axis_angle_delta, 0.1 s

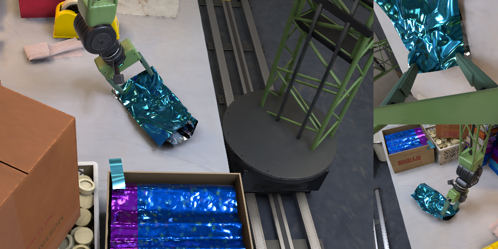R 682 -150 788, -48 12 -87, 83 -24 -50, 91. Base. Camera 1372 685 1821, -51 -44 -74, -75 65 13

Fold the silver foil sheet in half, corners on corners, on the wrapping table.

position: -0.1 0.1 -0.3; rotation: -0.20 -0.98 0.00 1.1; gripper: 9.2
base: 0.0 0.0 0.0
